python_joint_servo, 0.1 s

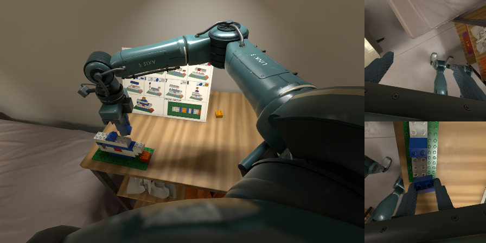R joints 93 31 -98 94 -88 83 10, 478 -120 158, -1 0 -100, 79 -62 -1, 31. L joints 119 64 -108 96 103 -97 31, 452 363 297, 0 0 -100, 0 -100 0, 110. Torso joints 397. Base. Head -39 46. Camera 92 -50 546, 54 -44 -72, -63 -78 0
right.servo_j([1.616, 0.549, -1.713, 1.641, -1.530, 1.457, 0.180])
right.gripper.move(0.031)
left.servo_j([2.084, 1.112, -1.884, 1.672, 1.806, -1.699, 0.541])
left.gripper.move(0.110)
torso.move(0.397)
base.move(0.000, 0.000, 0.000)
head.move(-0.680, 0.805)

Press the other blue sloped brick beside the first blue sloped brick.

right.servo_j([1.603, 0.475, -1.709, 1.565, -1.532, 1.444, 0.362])
right.gripper.move(0.000)
left.servo_j([2.085, 1.112, -1.884, 1.673, 1.807, -1.700, 0.542])
head.move(-0.678, 0.805)
